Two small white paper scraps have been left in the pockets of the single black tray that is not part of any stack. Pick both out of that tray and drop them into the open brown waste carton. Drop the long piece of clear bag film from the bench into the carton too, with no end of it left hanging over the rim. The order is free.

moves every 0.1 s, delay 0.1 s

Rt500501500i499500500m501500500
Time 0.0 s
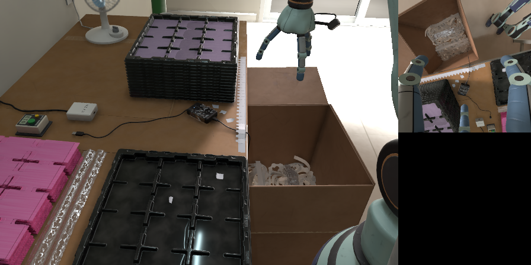C540 R560603455500600499423500437142t500418647i571541647m429541647e567500378

R495501498500501500500t500512500i490494500m510494500
R487503494500503500500
R478505488500505500500t500511499i491495499m509495499
R469507484500506500500t500507499i491495499m509495499
R463509481500507500500t500506500i490495500m510495500
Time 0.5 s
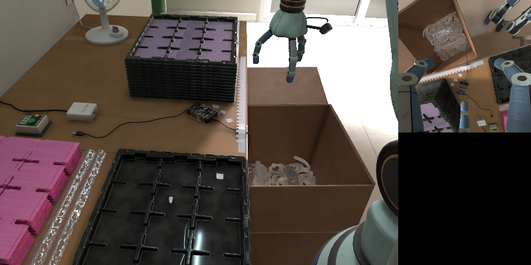C540 R554605451500600499419500441122t500431647i560534647m440534647e566500377

R457511478500507500500t500505500i490494500m510494500
R454511477500507501500t500506500i489494500m511494500
R453511476500507501500t500507500i490494500m510494500
R453511476500507501500t500508500i490494500m510494500
R454511476500507500500t500508500i490494500m510494500
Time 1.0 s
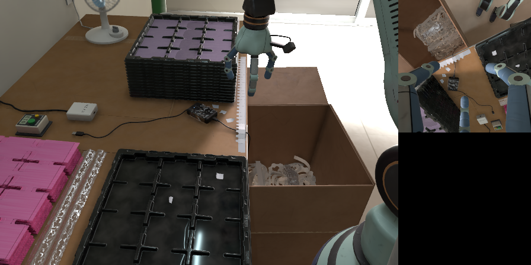C540 R530611439500600500412500452092t500441646i545526647m455526647e558499373

R454511476500507500500t500508500i490494500m510494500
R454511476499507501500t500509500i490494500m510494500
R454511476499507501500t500510500i490494500m510494500
R454512477500507501500t500512500i490494500m510494500
R454511477500507501500t500512500i496497500m504497500
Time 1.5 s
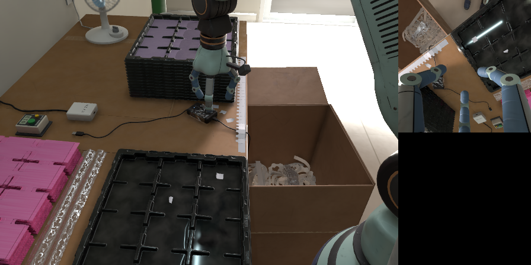C540 R503617424501600500406501466057t500456647i529517647m471517647e545502370

R454511476500507501500t500512500i496498500m504498500
R454511476500507501500t500505500i499499500m501499500
R454511476500507501500t500505499i489494497m511494497
R454511476499507501500t500505500i499499500m501499500
R454511476499507501500t500507498i492496497m508496497
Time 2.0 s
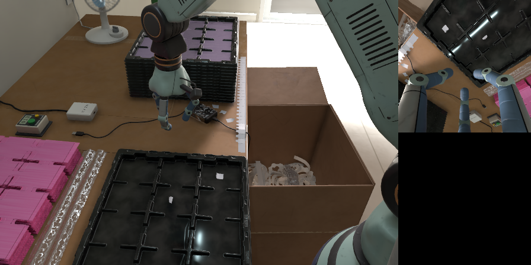C540 R478623411500600500402500479037t500468646i521512645m479512645e532509368

R455511477500507501500t500513496i487493494m513493494
R454511476500507500500t500500501i503502501m497502501
R454511476500507500500t500497502
R453512476500507501500
R454512476500507501500
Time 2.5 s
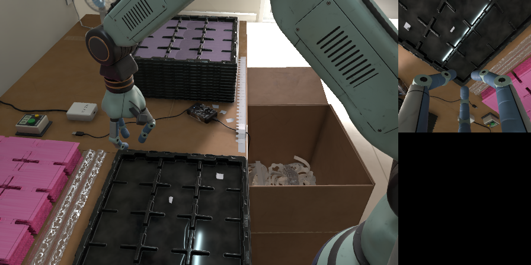C540 R455629399501600500400501491036t500472646i522513646m478513646e520517366

R455511477500507501500
R455513477500507501500
R455516477500507501500
R460524479500506501500
R467534483500505501500
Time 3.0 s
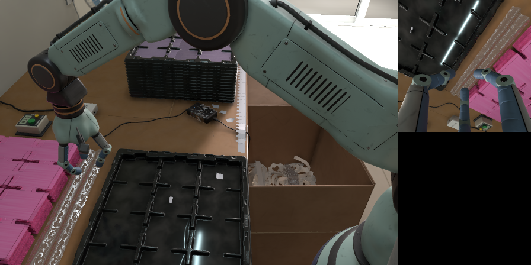C540 R429638386501600500400501505040t500471647i524514646m476514646e503537360

R478537489500503501500
R487535494
R495527498
R499519500
R500511500
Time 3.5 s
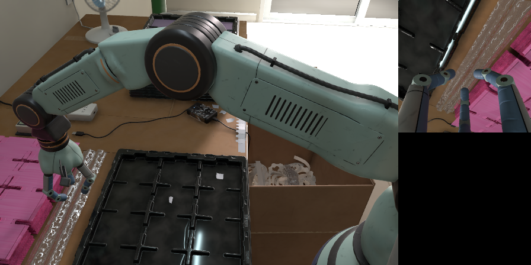C540 R422653382500600500400500508040t500471647i524514646m476514646e496551358

hold
hold
hold
R500504503
R499510506
R499515507
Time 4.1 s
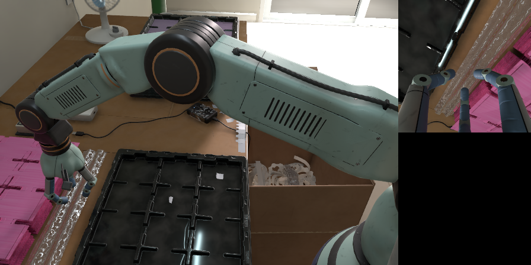C540 R422656383500600500400500507040t500471647i524514646m476514646e496554359

R499517505
R499516503
R500514501
R500510501
R500507500
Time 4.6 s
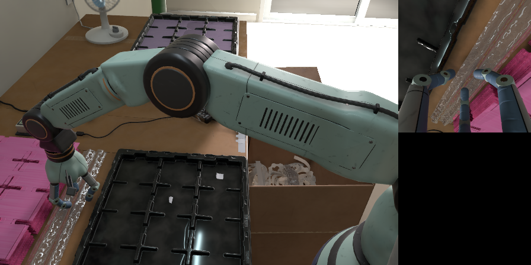C540 R422665385500600500400500507040t500471647i524514646m476514646e495561360

R500503500
hold
hold
R500501500i501500500
Rm499500500
Ri501501500
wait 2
Ri501500501
hold
Rt500505500i497498500m504498500
Ri496498500
Rt500505500i496498500m504498500
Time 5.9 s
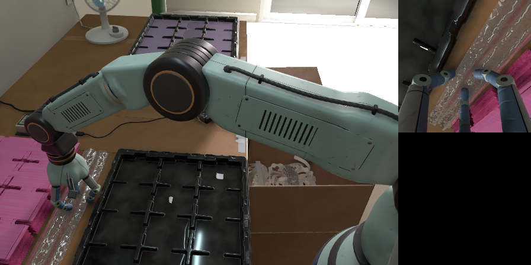C540 R422666385500600500400500507040t500472647i524514646m476514646e494561360

Rt500505500i496498500m504498500
Rt500505500i496498500m504498500
Rt500505500i496498500m504498500
Rt500505500i496498500m504498500
Rt500505500i496497500m504498500
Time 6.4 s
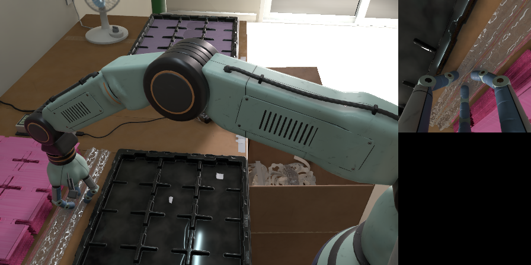C540 R422666385500600500400500507026t500480647i518511646m482511646e494561360

Rt500505500i496497500m504497500
Rt500505500i496497500m504497500
Rt500505500i496498500m504497500
Rt500505500i496498500m504498500
Rt500506500i496498500m504498500
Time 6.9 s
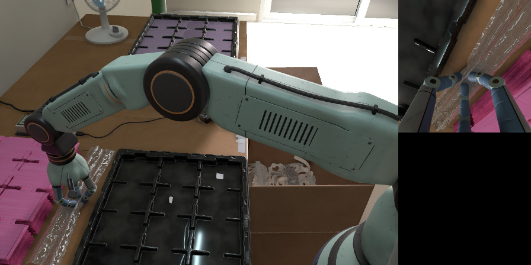C540 R422665385500600500400500507012t500487647i512507647m488507647e494561360

Rt500506500i496497500m505498500
Rt500506500i496497500m505497500
Rt500506500i495497500m505497500
Rt500507499i495497499m505496499
Rt500508499i494496499m506496499
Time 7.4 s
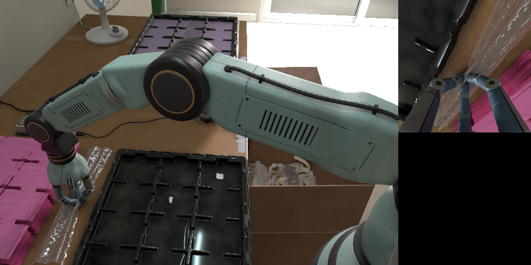C540 R422665385500600500400500507003t500492648i509505648m492505648e495561360

Rt500504498i493496499
Ri493495498m503497498
Rt500510495i491494495m509494495
Rt500516492i485491490m516491490
Rt500521489i480488485m521488485
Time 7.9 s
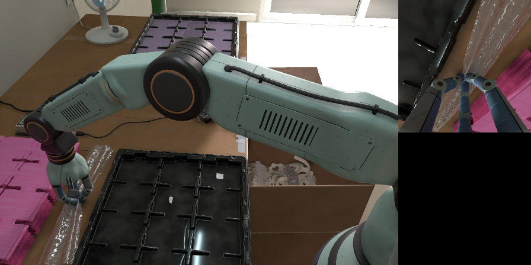C540 R422665385500600500400500507001t500492649i507504649m492504649e495561360

hold
hold
hold
R500502500
R500496500m521487486
R500488500
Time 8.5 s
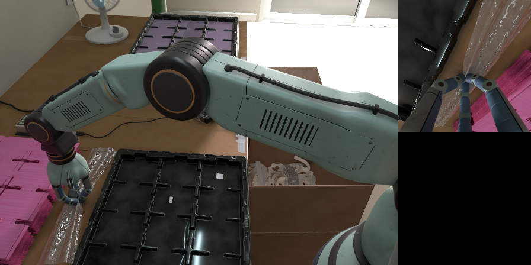C540 R422665385500600500400500507000t500493649i507505648m493505648e495561360

R500477500
R500469500
R499461500
R500459500
R500463500
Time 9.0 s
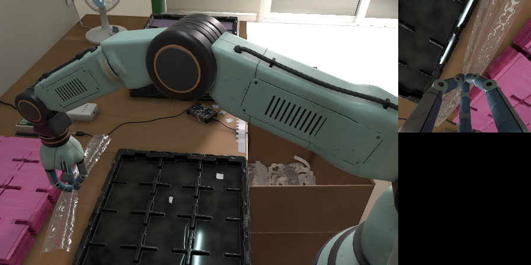C540 R422647385499600500400499507000t500493649i507505648m493505648e497549359

R500472500
R500484500
hold
hold
hold
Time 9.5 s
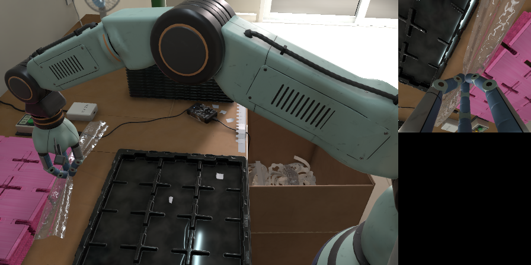C540 R422640385500600500400500507000t500493649i507505648m493505648e499545359

hold
R502500501
R511500504
R521499509
R533497514
R541497518
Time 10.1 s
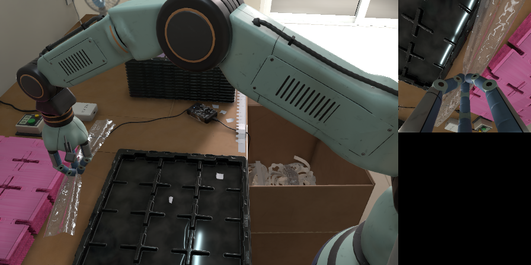C540 R428639388500600500400500507000t500493649i507505648m493505648e501540360

R547497520
R551497522
R553497522
R552497522
R551497522
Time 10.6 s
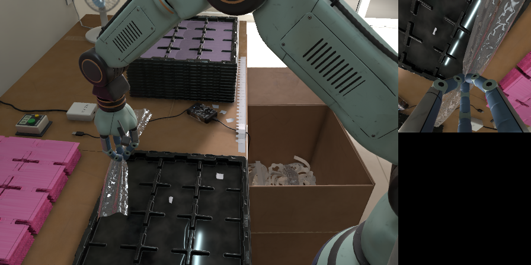C540 R455638399499600500400499507000t500493649i507505648m493505648e515523366

R552497522
R552496522
R551496522
R552497522
R553497522
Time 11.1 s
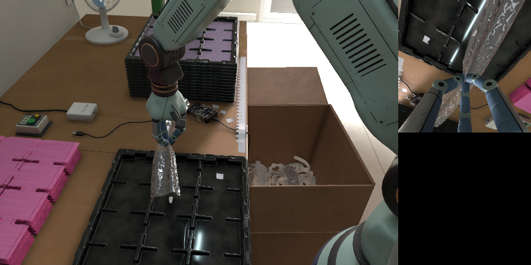C540 R483636411499600500400499507000t500493649i507505648m493505648e529513371

R552497521
R552497522501500499500
R552497522502500499500
R551497521502500499500
R552497522502500499500
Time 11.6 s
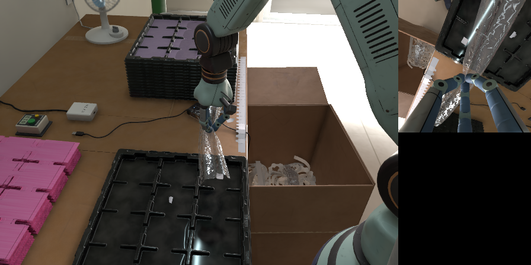C540 R514634424499600502400499507000t500493649i507505648m493505648e546506376

R552498522502500499500
R551500524502500499500
R550503526502500499500
R548508528502500499500
R546511530503500499500
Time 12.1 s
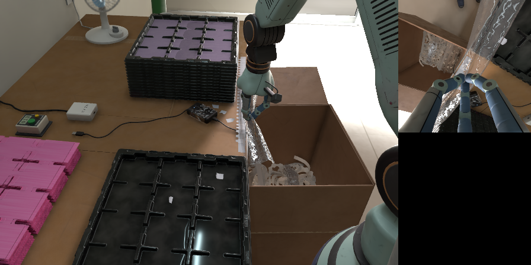C540 R541635438499600505400499507000t500493649i507505648m493505648e557506382

R544516532
R541519533502501499500
R537523535502501499500
R534525536503500499500
R532529537
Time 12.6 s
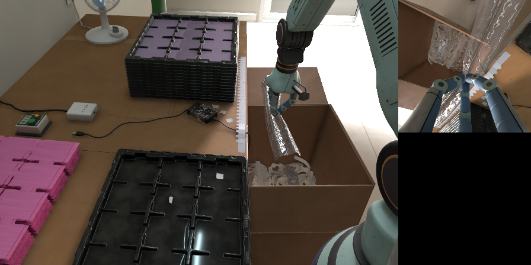C540 R560645454500600508400499508000t500493649i507505648m493505649e564513393

R529530536503500499500
R529531537
R529530537503500500500
R529531537503500500500
R528532536503500500500
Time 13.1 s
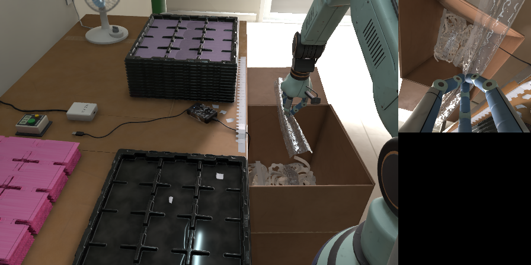C540 R577661474500599511400500508000t500493649i507505648m493505649e572532408

R525535534503500500500
R523540531503500499500
R518545524
R512550516502500500500
R506555509
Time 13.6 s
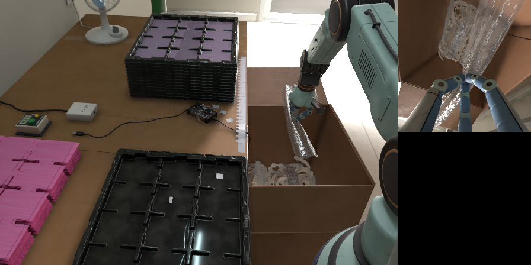C540 R589682490501599514400500507000t500493649i507505648m493505649e581558418

R502556504
R499551502
R498546500
R498536500
R499526500
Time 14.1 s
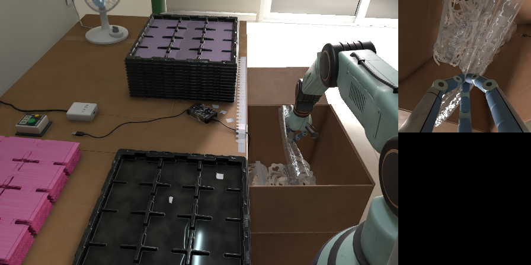C540 R590709492501599515400500507000t500493649i507505648m493505649e583586419

R499513500
hold
hold
hold
R500500500
hold
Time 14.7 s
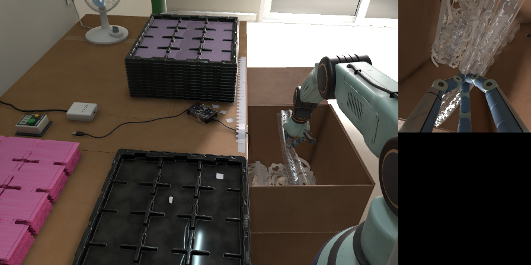C540 R590714492501599515400500507000t500493649i507505648m493505649e583594418

hold
Rt500516491i483489488m518488488
Rt500496501i500499499m501498499
Rt500463506i525513506m471516506
Rt500437502i552529503m445531502
Rt500436497i558533499m440534497
Ri543524494
Rt500480494i524513493m479512493
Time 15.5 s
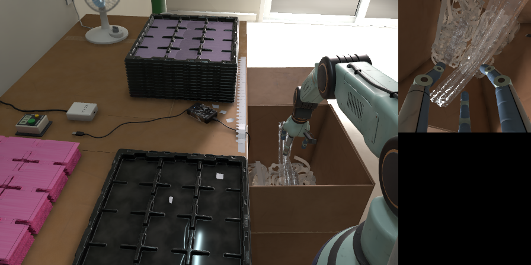C540 R590714492501599515400500507117t500431651i555532653m442534652e583594418

hold
Rt500495498
Rt500497499
Ri501501499
Rt500501500
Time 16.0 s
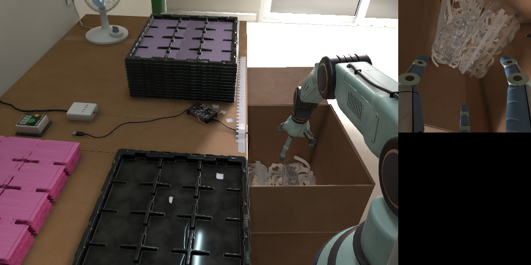C540 R590714492501599515400500507142t500417646i571540647m429541647e583594418

Rt500501500
Rt500501500
hold
hold
hold
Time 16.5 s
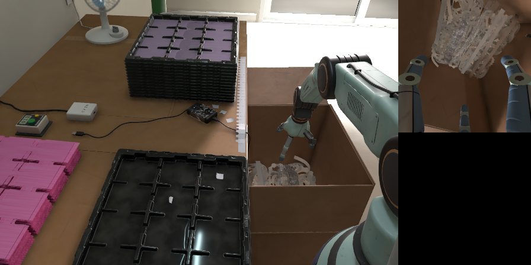C540 R590714492501599515400500507142t500418646i571541647m429541647e583594418

hold
hold
hold
hold
R497489497t500503500i497498500m503498500
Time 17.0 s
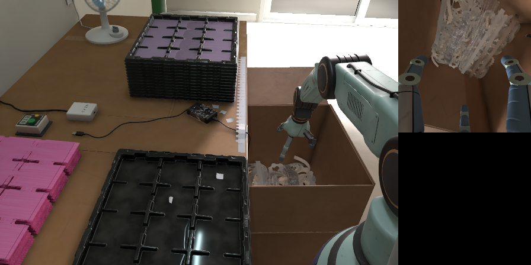C540 R590714492501599515400500507142t500418646i571541647m429541647e583594418

R493478493t500512500i489494500m510494500
R489466488t500512500
R487460485t500510500i490495500m509495500
R486455485499498500500t500507500i491495500m509495500
R485453484498495499500t500506500i490494500m509495500
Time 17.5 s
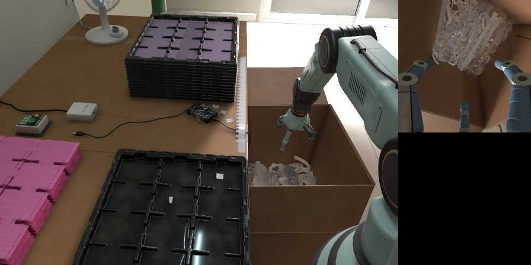C540 R585699487501599516400500507121t500431647i559534647m440535647e578568419

R485452483498492499500t500505500i490494500m509495500
R484451483498490500500t500506500i490494500m509495500
R484452483497489500500t500507500i490494500m509495500
R484453483497489499500t500508500i490494500m509495500
R482455481497489499500t500508500i490494497m509495500
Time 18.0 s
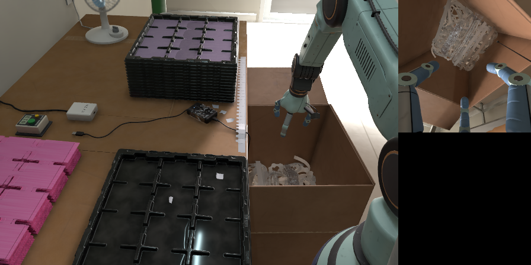C540 R577673478499599513400501491093t500441647i544526647m454527647e573542412

R478458477497489499500t500508500i490494492m510494496
R474464472497489499500t500508500i490494489m510494492
R471471469498489499500t500508500i490494489m510494488
R468479466498489499500t500511494i490494493m510494489
R465487463497489500500t500512490i491495496m509494492
